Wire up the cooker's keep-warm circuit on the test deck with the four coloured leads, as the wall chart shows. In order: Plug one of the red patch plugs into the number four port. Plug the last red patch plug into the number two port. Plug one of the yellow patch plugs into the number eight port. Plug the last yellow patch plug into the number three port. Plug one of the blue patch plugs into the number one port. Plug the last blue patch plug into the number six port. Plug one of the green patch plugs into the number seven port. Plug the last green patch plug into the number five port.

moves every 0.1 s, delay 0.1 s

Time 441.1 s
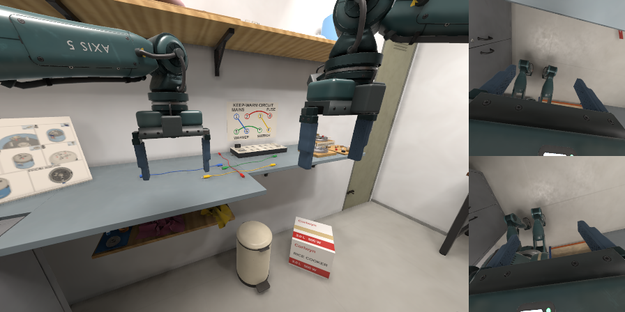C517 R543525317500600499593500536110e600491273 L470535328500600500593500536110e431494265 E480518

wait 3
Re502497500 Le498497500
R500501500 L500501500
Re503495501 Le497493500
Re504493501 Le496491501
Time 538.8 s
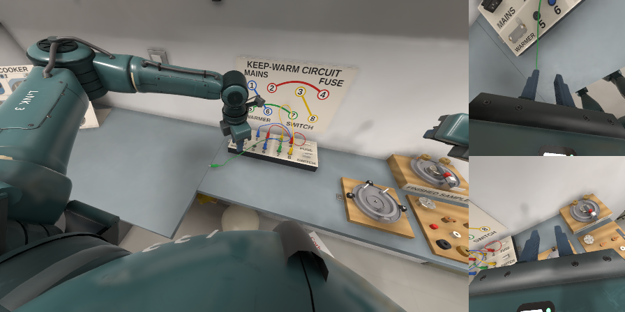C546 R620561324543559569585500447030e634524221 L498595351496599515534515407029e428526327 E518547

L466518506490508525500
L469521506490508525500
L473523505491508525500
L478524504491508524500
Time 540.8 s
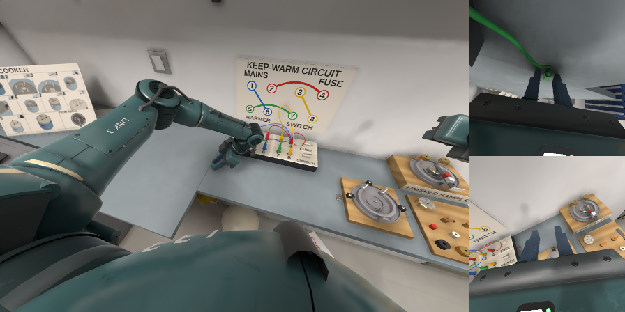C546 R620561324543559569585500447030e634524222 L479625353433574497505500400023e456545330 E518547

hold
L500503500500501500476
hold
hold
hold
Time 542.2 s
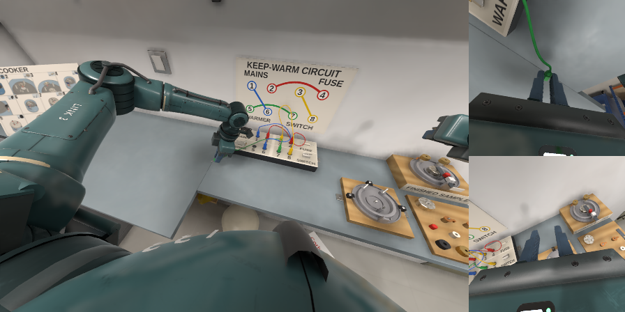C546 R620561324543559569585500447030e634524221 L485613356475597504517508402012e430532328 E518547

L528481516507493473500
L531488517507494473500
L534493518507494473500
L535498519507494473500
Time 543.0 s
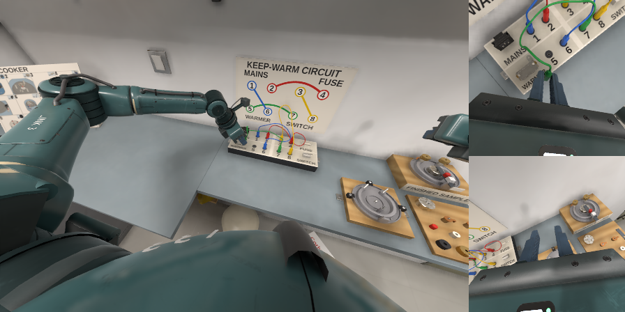C546 R620561324543559569585500447030e634524221 L512605371551582528543505410012e418544324 E518547

L521503510504496483500e502516499
L514503507502498490500e505509501
L508502504e506504502
L504501502
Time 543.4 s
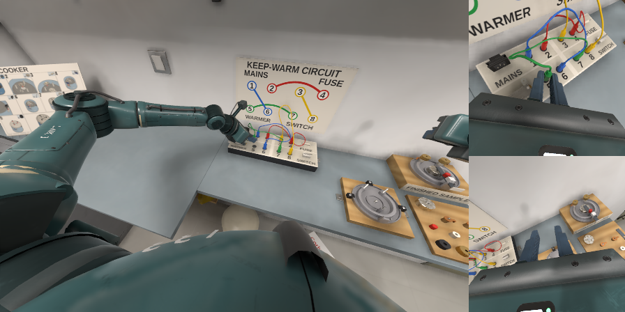C546 R620561324543559569585500447030e634524221 L520606375565567535547500412012e420548324 E518547

hold
hold
hold
L500505499
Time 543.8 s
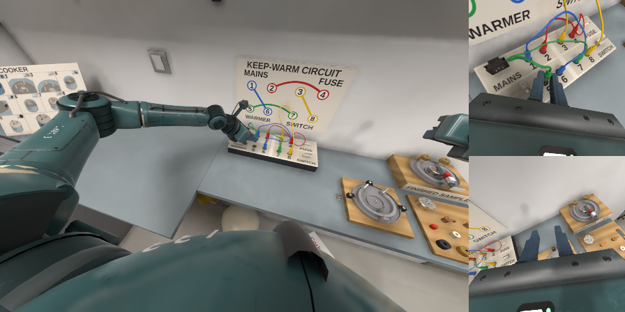C546 R620561324543559569585500447030e634524221 L521606376565567535547500412012e420548324 E518547

L500509498
L500510498
L500509500
L500509500
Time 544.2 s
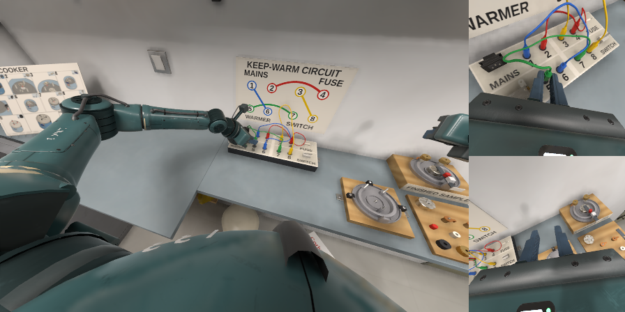C546 R620561324543559569585500447030e634524221 L521610375565567535547500412012e421551324 E518547

L499509500
L499506500
L499505500500500501500
hold
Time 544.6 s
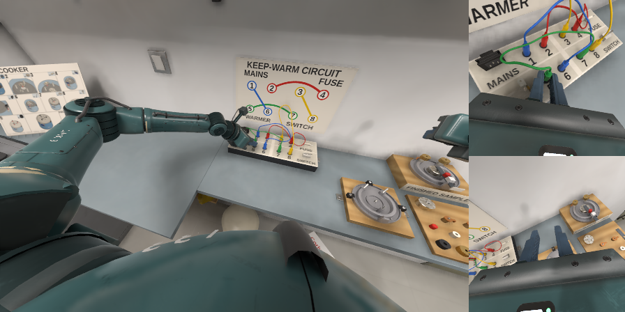C546 R620561324543559569585500447030e634524222 L521612376565567535547500412012e421552324 E518547

hold
L500509500
L500515500499500502500
L500519500498500503500
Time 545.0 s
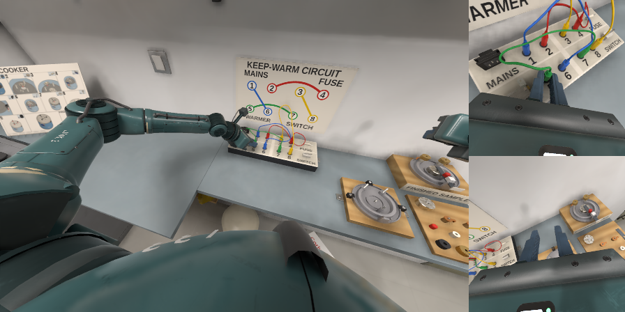C546 R620561324543559569585500447030e634524222 L521613376565567535547501412012e421552325 E518547

L500524500
L500521500498500503500
L499520500
L499513500498500503500
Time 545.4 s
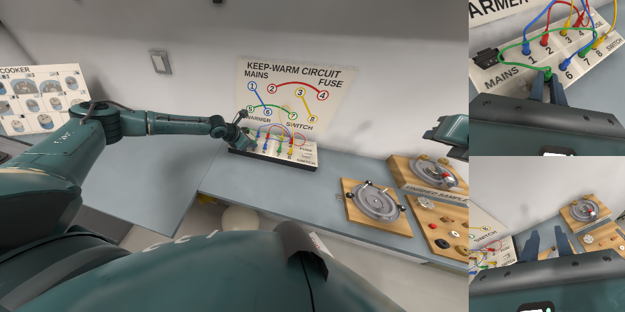C546 R620561324543558569585500447030e634524222 L521614377566566536547501412012e422553325 E518547

L499505499499500502500
L499502499
L499499499
L500499499499500501500
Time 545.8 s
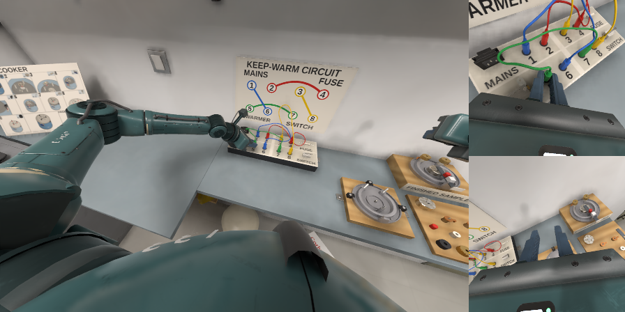C546 R620561324543559569585500447030e634524221 L521614375565567535547501412012e421553324 E518547

hold
hold
L499499499
L499499499500500500517
L499500499
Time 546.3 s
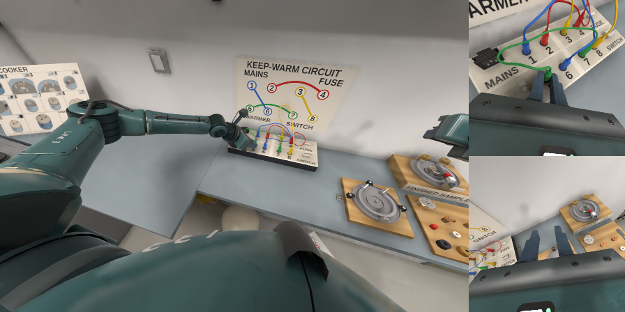C546 R620561324543559569585500447030e634524221 L521614375565567535547501412013e421553324 E518547

L498499499
L492492496e491493498
L484483492e482488495
L477476488e474485491
